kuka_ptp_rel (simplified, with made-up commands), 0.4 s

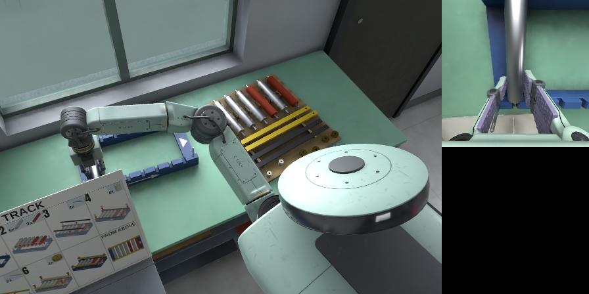R joints 8 110 -89 73 -71 96 81, 739 302 50, 0 0 -100, -26 -97 0, 31. Torso joints 604. Base. Camera 34 403 1083, 44 -39 -81, -60 -79 5

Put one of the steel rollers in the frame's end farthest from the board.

PTP_REL {A1 -0.04, A2 -0.10, A3 -0.13, A4 0.08, A5 -0.11, A6 -0.14, A7 0.06}
GRIP(46.0)
